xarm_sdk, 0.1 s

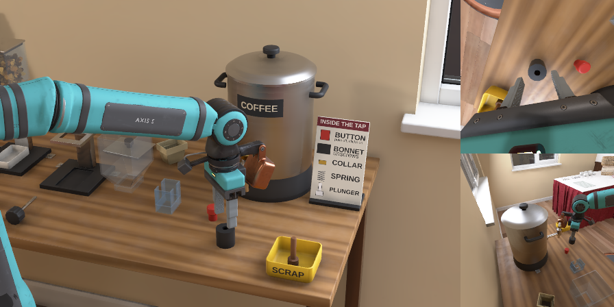R 334 -377 875, 0 -1 -100, 86 51 0, 56. Base. Camera -1035 -530 1731, 89 9 -46, 9 -100 -2
arm.set_servo_cartesian([334.0, -377.4, 875.0, -179.8, 0.3, 120.4])
arm.set_gripper_position(431)
base.move(0.0, 0.0, 0.0)

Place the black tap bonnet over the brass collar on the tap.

arm.set_servo_cartesian([334.2, -377.6, 872.4, -180.0, 0.2, 120.4])
base.move(0.0, 0.1, 0.0)
